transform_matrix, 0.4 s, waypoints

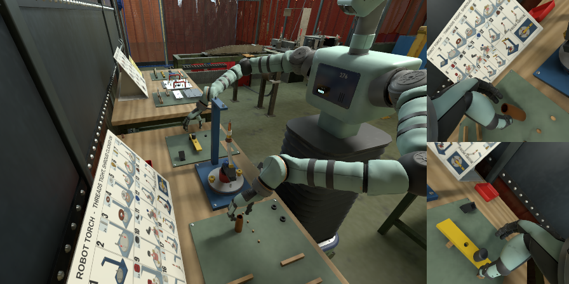R 570 -357 96, 0 0 -100, 100 2 0, 65, tips 13 2 104, 20 77 105, 5 82 105. L 560 216 83, 0 0 -100, -100 -2 0, 35, tips 13 -16 105, 20 -63 105, 5 -63 105. Base. Camera 781 569 624, -28 -79 -55, -95 32 1
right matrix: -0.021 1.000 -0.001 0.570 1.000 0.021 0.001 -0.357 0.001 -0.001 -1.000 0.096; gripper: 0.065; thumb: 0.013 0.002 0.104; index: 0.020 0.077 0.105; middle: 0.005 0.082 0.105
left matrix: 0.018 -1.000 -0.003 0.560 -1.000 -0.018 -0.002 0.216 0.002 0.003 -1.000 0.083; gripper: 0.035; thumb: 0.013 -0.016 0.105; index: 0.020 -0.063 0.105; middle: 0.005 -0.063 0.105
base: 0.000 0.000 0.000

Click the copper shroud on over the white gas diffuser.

right matrix: -0.021 1.000 -0.001 0.570 1.000 0.021 0.002 -0.357 0.002 -0.001 -1.000 0.096; gripper: 0.037; thumb: 0.013 0.016 0.104; index: 0.020 0.065 0.105; middle: 0.005 0.063 0.105
left matrix: 0.018 -1.000 -0.002 0.559 -1.000 -0.018 -0.002 0.217 0.002 0.002 -1.000 0.059; thumb: 0.013 -0.015 0.105
